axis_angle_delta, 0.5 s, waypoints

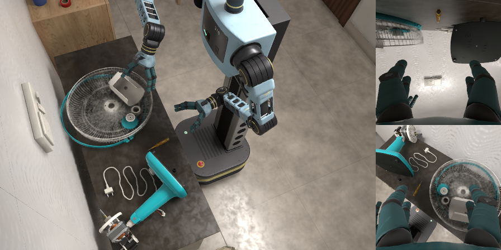R 418 -49 1071, 49 34 -81, 57 -82 0, 112, tips 19 -66 131, 19 66 131, -19 66 131, -19 -66 131. L 261 95 884, 98 17 -7, -17 99 -1, 112, tips 19 66 131, 19 -66 131, -19 -66 131, -19 66 131. Camera 596 772 2234, -22 -42 -88, -92 39 4

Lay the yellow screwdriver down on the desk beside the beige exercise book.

right position: 0.0 0.0 0.0; thumb: 0.0 0.0 0.0; index: 0.0 0.0 0.1; middle: 0.0 0.0 0.1; ring: 0.0 0.0 0.0
left position: -1.1 -0.2 1.2; rotation: 0.17 -0.97 0.15 0.8; thumb: 0.0 -0.1 0.0; index: 0.0 0.1 0.0; middle: 0.0 0.0 0.0; ring: 0.0 0.0 0.0
